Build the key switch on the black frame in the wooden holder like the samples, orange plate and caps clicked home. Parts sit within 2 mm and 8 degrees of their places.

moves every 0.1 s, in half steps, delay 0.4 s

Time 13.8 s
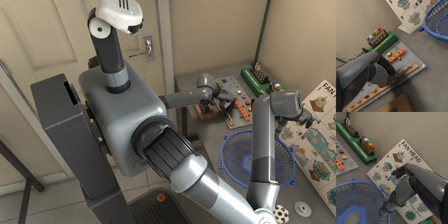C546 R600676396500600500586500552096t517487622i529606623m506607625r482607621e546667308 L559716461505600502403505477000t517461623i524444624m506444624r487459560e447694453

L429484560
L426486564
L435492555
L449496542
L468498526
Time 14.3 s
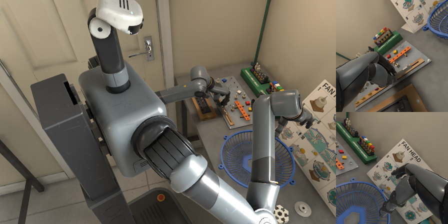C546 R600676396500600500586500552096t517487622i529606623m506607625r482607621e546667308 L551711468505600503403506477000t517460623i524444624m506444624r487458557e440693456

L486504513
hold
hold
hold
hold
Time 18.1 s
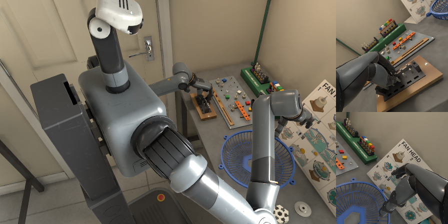C546 R600675396500600500586500552096t517487622i529606623m506607625r482607621e546667308 L535716480508600499402508480004t517462624i525442624m506442625r487458558e423692457

Lt500502500
hold
hold
L500488500t500502501
L500476500
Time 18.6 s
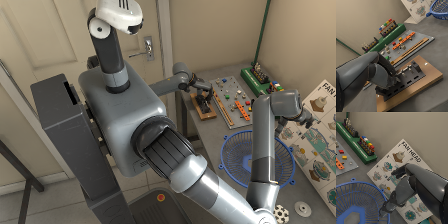C546 R600675396500600500586500552096t517487622i529606623m506607625r482607621e546667308 L535716480508600499402508480006t517464623i525442625m506441625r487458558e423692457

L500468500
L500470500
L500482500r500501502
L500494500t500499500r500501505
Lt500499499r500501505
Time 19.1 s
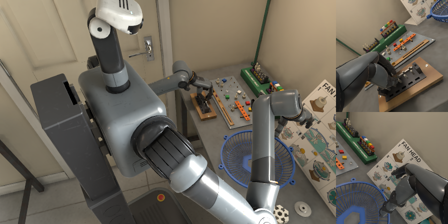C546 R600675396500600500586500552096t517487622i529606623m506607625r482607621e546667308 L535713480508600499402508480008t517466624i525442625m506441625r487458558e423692457

Lr500501505
Li500499500
Lt499505501i500493502m500504497r500501502
Lt499519503i502478504m500513485
Lt499535501i503463501m500517467r500500501
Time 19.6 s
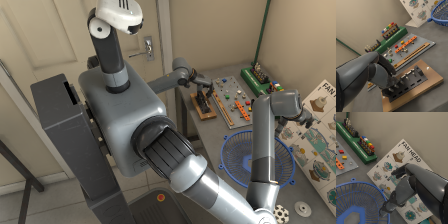C546 R600675396500600500586500552096t517487622i529606623m506607625r482607621e546667308 L535709480508600499402508480008t517465624i525442625m506441625r487459563e424691458

Lt501540498i504462497m500511458r500500501
Lt501531496m500501467
Lm500498483
hold
hold
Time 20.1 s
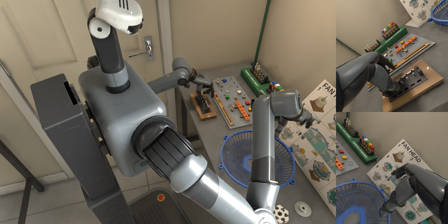C546 R600675396500600500586500552096t517487622i529606623m506607625r482607621e546667308 L535709480508600499402508480047t516496626i528406627m506458592r487460566e424691458

hold
L500500500500496500500t500492502i500503501
L503498501500490500500t499486502i499508501
L505498502500488500500t500483501i499512501
L506498504500488500500t500488500i499512500
L508498507500490500500t500490500i499510500
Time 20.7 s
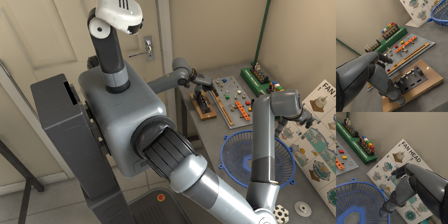C546 R600675396500600500586500552096t517487622i529606623m506607625r482607621e546667308 L535709480508600499402508480071t517513622i529395624m506456575r487460566e424691458

L511498510500490500500t500489500i499511500
L514498511500488500500t500485500i499511500
L514500511500488500500i499510500
L513500509500490500500t500492500i499511500
L514498511500490500500t500494500i499512500
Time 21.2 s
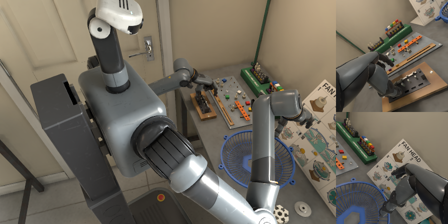C546 R600675396500600500586500552096t517487622i529606623m506607625r482607621e546667308 L537709482509600500405508470042t517492624i527412625m506456575r487460566e427693456

L514498511500488500500t500493500i499513500
L514500511501488502500t500491500
L514502511500490500500t500494500i500507500
L514502511500490500500
L514502511500488500500t500499499i500504499
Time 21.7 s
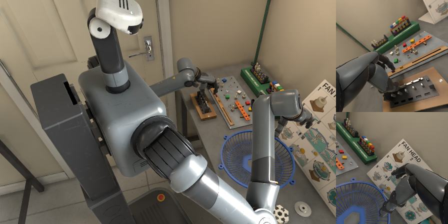C546 R600675396500600500586500552096t517487622i529606623m506607625r482607621e546667308 L540708484509600500408508461020t517478624i526428625m506456575r487460566e431693456

L516502510500488500500t500494499i499507498m500500498r500500498
L514504511500490500500t500498500i500501500m500499500r500500501
L514504511500490500500i500498500m500500501r500500501
L514504511500488500500m500500501r500500501
L514506511500488500500
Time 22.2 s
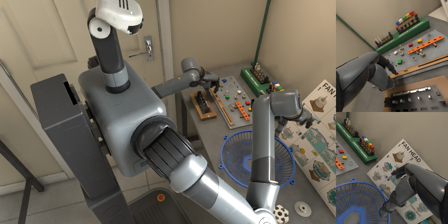C546 R600675396500600500586500552096t517487622i529606623m506607625r482607621e546667308 L544709488508600501414507450006t517470623i525440625m506456575r487460566e438694455

L513506509500490500500
L512508507500490500500
L510510506500488500500
L507512505500488500500
L504512505500488500500
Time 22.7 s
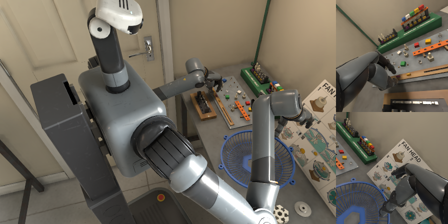C546 R600675396500600500586500552096t517487622i529606623m506607625r482607621e546667308 L548710491508600502419507442004t517468624i525439625m506456575r487460567e442694455

L503512501500490500500
L501512502
L498510501
hold
L500500500
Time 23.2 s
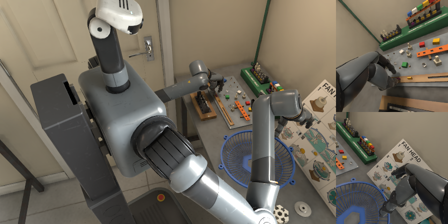C546 R600675396500600500586500552096t517487622i529606623m506607625r482607621e546667308 L551713492508600502425507434004t517468624i525439625m506456575r487460567e445694453

hold
hold
L500500500
hold
hold
L500504500501500502500
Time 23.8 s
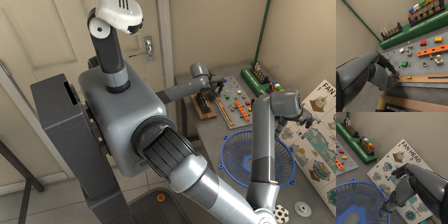C546 R600675396500600500586500552096t517487622i529606623m506607625r482607621e546667308 L551715492507600502427507432004t517468624i525439625m506456575r487460567e445694452

L499508503
L499512503
L498514501
L499512498
L500508500
hold
L500500500
hold
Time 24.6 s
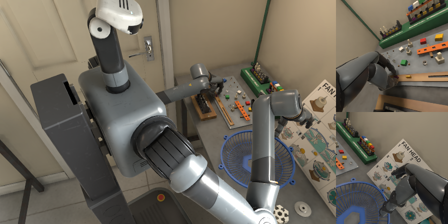C546 R600675396500600500586500552096t517487622i529606623m506607625r482607621e546667308 L550717493507600503427507432004t517468624i525439625m506456575r487460567e445694452

hold
Lt500494500i500504500
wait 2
Lt500495500i500504500
Lt500495500i500504500
Lt500497500i500504500
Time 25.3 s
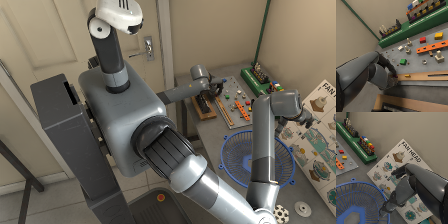C546 R600675396500600500586500552096t517487622i529606623m506607625r482607621e546667308 L551718493507600503427507432001t517466624i525441625m506456575r487460567e445694452

Lt500497499i500501500
Lt501494498i500505498m500500498r500500498
L500498500m500500497r500500497
L500494500t501492498i500506498m500500497r500500497
L500490500m500500497r500500497
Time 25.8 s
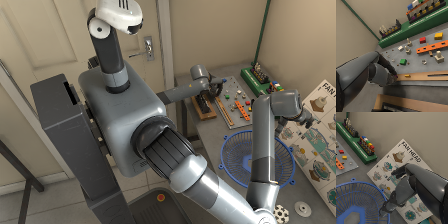C546 R599675396500600500586500552096t517487622i529606623m506607625r482607621e546667308 L551718493507600503427507432000t517461624i524445625m506456575r487460567e445694452

L500488500m500500497r500500497
L497490499t501495499i500504499m500500497
L491496500r500499498
L490502498r500499499
L495504498r500499500
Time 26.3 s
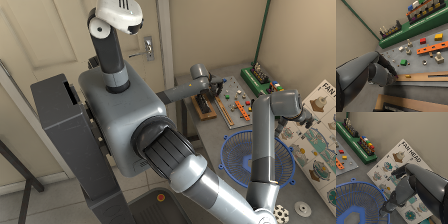C546 R600675396500600500586500552096t517487622i529606623m506607625r482607621e546667308 L551717493507600503427507432000t516460624i524445625m506456571r487460563e445694452

L497504499
L500504500
hold
L500502500
hold
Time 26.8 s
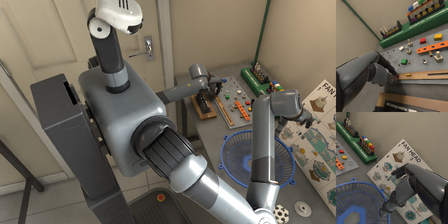C546 R599675396500600500586500552096t517487622i529606623m506607625r482607621e546667308 L549716492507600503427507432000t516460624i524445625m506456569r487459561e444694452

hold
Lt501498499i500503499
Lt500501500i500501500
Li500499500
Lt500501500i500498500
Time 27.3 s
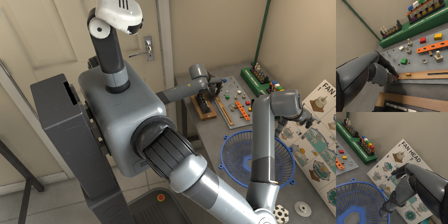C546 R599675396500600500586500552096t517487622i529606623m506607625r482607621e546667308 L549717492507600503427507432000t516460624i524445625m506456569r487459561e444694452

Lt500502500i500497500
Lt500503500i500497500
Lt501507500i501495500m500500502r500501502
Li500497500m500500504r500501504
Lt500504500i500499500m500500505r500501504
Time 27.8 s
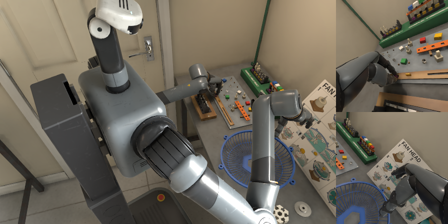C546 R600675396500600500586500552096t517487622i529606623m506607625r482607621e546667308 L549717492507600503427507432000t516461624i524443625m506456569r487459561e444694452

Lr500500503
L500496500t500500499m500500502r500500502
L500488500m500500501
L504484498500500504500t500504500i500496500
L512480497498500510500
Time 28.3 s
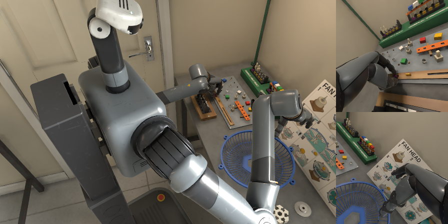C546 R600675396500600500586500552096t517487622i529606623m506607625r482607621e546667308 L549717492507600503427507432004t516468624i525439625m506456574r487460565e444694452

L512484497497520512500
L506492499499554507500
L501496502501580502500
L498498501500588500500
L498498501499590498500
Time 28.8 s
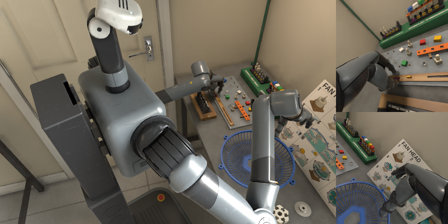C546 R599675396500600500586500552096t517487622i529606623m506607625r482607621e546667308 L550713492502600502425503433008t516471624i525436625m506456574r487460566e447694453

L501498502497590499500
L500500500498590501500
L500498500499590498500
L500498500499590498500
L500498500498590501500
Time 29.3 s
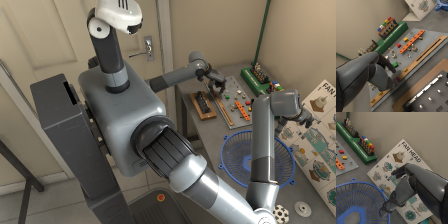C546 R599675396500600500586500552096t517487622i529606623m506607625r482607621e546667308 L551713492500600502400500510009t516472624i525436625m506456574r487460566e444685471

L502504499498570501500
L502512499498536501500
L500512500
L497506499
hold
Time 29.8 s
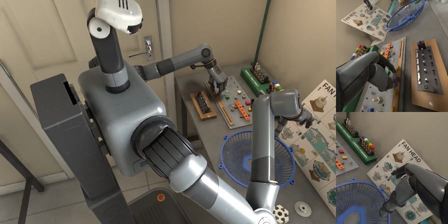C546 R600675396500600500586500552096t517487622i529606623m506607625r482607621e546667308 L551713492500600502436499577009t516472624i525436625m506456574r487460566e455674483

hold
hold
hold
hold
L501504502499504498500
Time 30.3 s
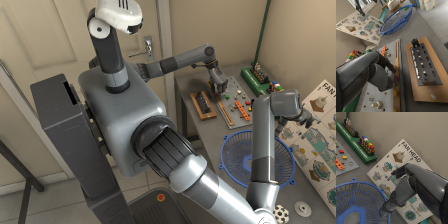C546 R599675396500600500586500552096t517487622i529606623m506607625r482607621e546667308 L551715492500600501440499580009t516472624i525436625m506456574r487460566e456673483

L502510504499508498500
L504512503500508500500
L501512502
L500512500
L498510501
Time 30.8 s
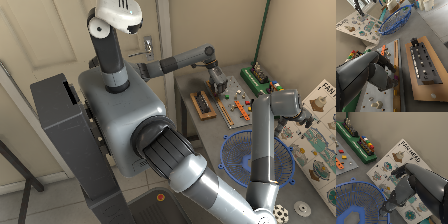C546 R599675396500600500586500552096t517487622i529606623m506607625r482607621e546667308 L551715492501600501441500581009t516472624i525436625m506456574r487460566e456673483

hold
hold
hold
L498498501t501498499i500502499
L498494501t501495500i500504500
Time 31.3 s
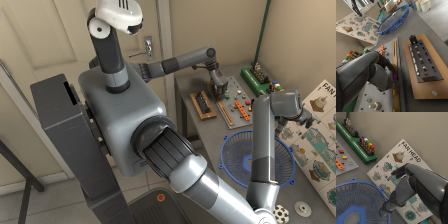C546 R599675396500600500586500552096t517487622i529606623m506607625r482607621e546667308 L551718492501600501444500583009t516472624i525436625m506456574r487460566e458673483

L500492500t500494500i499506500
hold
Lt500495500i500506500
Lt501497499i500504499
Lt501494498i500506497m500500498r500500498
Lm500500497r500500497
Lt501492498i500507498
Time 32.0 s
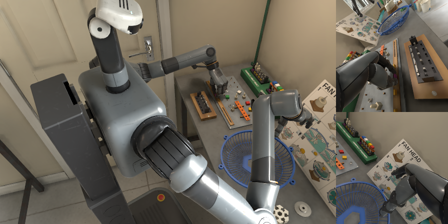C546 R600675396500600500586500552096t517487622i529606623m506607625r482607621e546667308 L551717492500600501444500583002t517467624i525440625m506456574r487460566e457673483

Lm500500497r500500497
L500494500m500500497r500500497
L500488500
L500478500i499508498m500500497r500499498
L500474500
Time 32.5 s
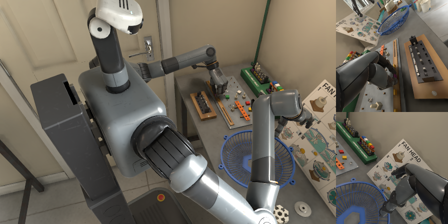C546 R600675396500600500586500552096t517487622i529606623m506607625r482607621e546667308 L551717492500600501444500583000t516466624i525442625m506456572r487460564e457673483

L497476499
L495482498
L490482498499500498500
L484478499
L479474497
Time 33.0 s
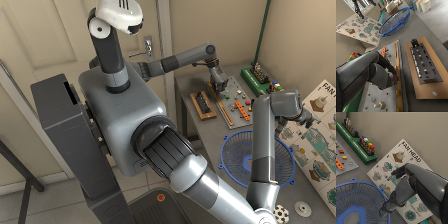C546 R600675396500600500586500552096t517487622i529606623m506607625r482607621e546667308 L551713492501600501443500582000t516465624i524442626m506456568r487459560e457672484

L475472494
L472472493499500498500e473508499
L471472496e473508499
L469474495
L469474495502500499500
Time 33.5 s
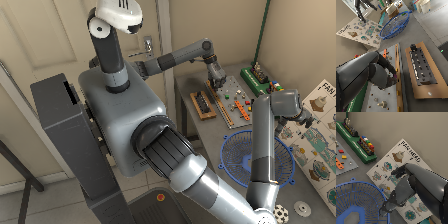C546 R600675396500600500586500552096t517487622i529606623m506607625r482607621e546667308 L547706491501600501443500583000t516466624i524442626m506456567r487459560e452672485

L471476494
L471480494499500498500
L471484496
L470490497
L471498494500500500500t503494499i499508497
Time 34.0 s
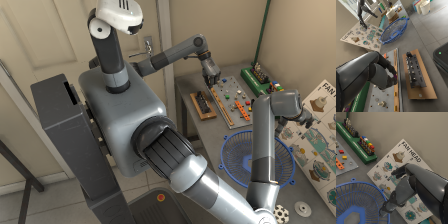C546 R600676396500600500586500552096t517487622i529606623m506607625r482607621e546667308 L540700490503600501443501582000t516466624i524442626m506456567r487459560e446674485

L471506494
L471514494501500497500
L473520495
L478532495
L483544497
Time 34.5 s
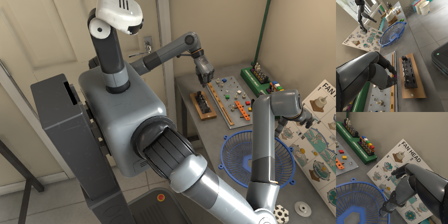C546 R600675396500600500586500552096t517487622i529606623m506607625r482607621e546667308 L532696489504600501443501582000t516466624i524442626m506456567r487459560e438674485

L488558497500502500500
L492564497
L496546500501500497500
L498520501
L500504500
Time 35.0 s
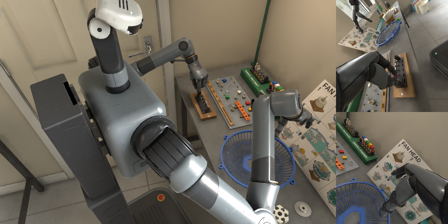C546 R599675396500600500586500552096t517487622i529606623m506607625r482607621e546667308 L525705487505600502443502582001t517467624i524443625m506456567r487459560e430678481

hold
hold
hold
hold
L501502497502502499500
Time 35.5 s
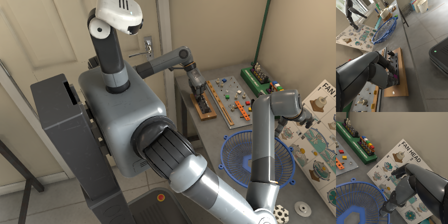C546 R599675396500600500586500552096t517487622i529606623m506607625r482607621e546667308 L524713487507600502444502583001t517467624i524443625m506456567r487459560e428679480

L505504496503504501500
hold
L502500499
Lt501492498i500506498
hold
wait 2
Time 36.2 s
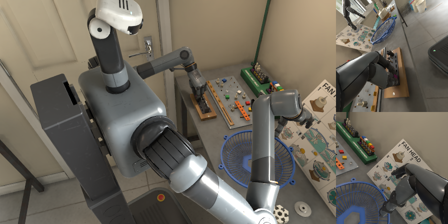C546 R600676396500600500586500552096t517487622i529606623m506607625r482607621e546667308 L525714487506600503445501584001t517467624i524443625m506456567r487459560e429679480

L502502499501502497500
L504506498
L503508496
L504506498
L502506499
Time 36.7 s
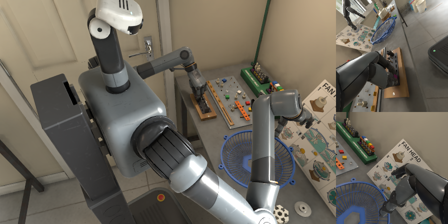C546 R600675396500600500586500552096t517487622i529606623m506607625r482607621e546667308 L525714487506600503445501584001t517467624i524443625m506456567r487459560e429679480

hold
hold
hold
hold
L500502500t501496499i500503499
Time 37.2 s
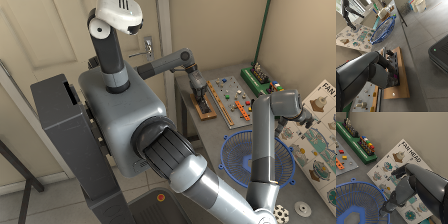C546 R599675396500600500586500552096t517487622i529606623m506607625r482607621e546667308 L526715486507600503446501584001t517467624i524443625m506456567r487459560e429679479

Lt500499500i500501500
Lt500501500i500499500
Lt500502500i500498500
Lt500503500i500497500
Lt500503500i500497500
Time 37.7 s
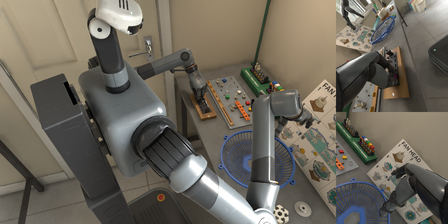C546 R599675396500600500586500552096t517487622i529606623m506607625r482607621e546667308 L526716486507600503446501584001t517467624i524442625m506456567r487459560e429679479

Lt500506500i500493500m500500503r500501502
Lt500506499i500496499m500500505r500501504
Lm500500506r500501505
Lr500500504
Lm500500503r500500503
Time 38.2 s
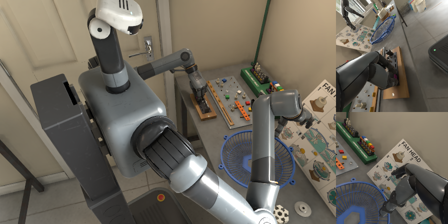C546 R600675396500600500586500552096t517487622i529606623m506607625r482607621e546667308 L526716486507600503446501584005t517469624i525439626m506456567r487459560e429679479

Lt501501500
Lt501500500
Lt500498500
hold
hold
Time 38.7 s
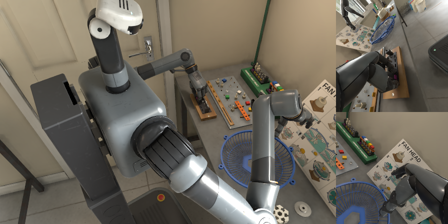C546 R600675396500600500586500552096t517487622i529606623m506607625r482607621e546667308 L526716486507600503446501584012t517474623i525436625m506456575r487460566e429679479

L500480500t500498500
L500460500
L500452500
L500456500500498500500i500502500
L502474499500486500500t500497500i500504500
L504490498497472499500
L506500499497466499500t500501500i500501500e484518476
L511502499499464498500t500496500i500504499m500500498r500500498
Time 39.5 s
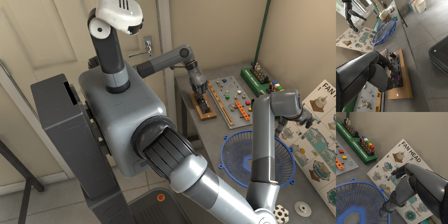C546 R600675396500600500586500552096t517487622i529606623m506607625r482607621e546667308 L526708486508600504446501584009t517471623i525436625m506456575r487460567e429678481

L515502499499464498500t500501500i500499500m500500501r500500501
L517502499499464498500t500497499i500503499m500500499r500500499
L521504499499464498500t500500501i500499501m500500501r500500501
L523504498499464498500t500498500i500501500
L525504497499466498500t500497499i500502499m500500497r500500498
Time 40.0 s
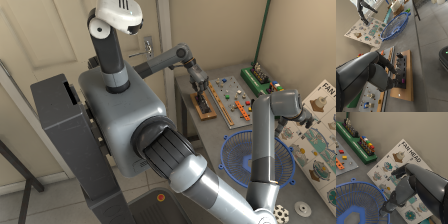C546 R599675396500600500586500552096t517487622i529606623m506607625r482607621e546667308 L527706486507600504427502569005t517470623i525439624m506456574r487460566e427680478

L525506497498466496500t500501500i500499500m500500501r500500501
L525506497498464496500t500501501m500500501r500500501
L525506497499464498500
L523506498499464498500
L525508497499464498500
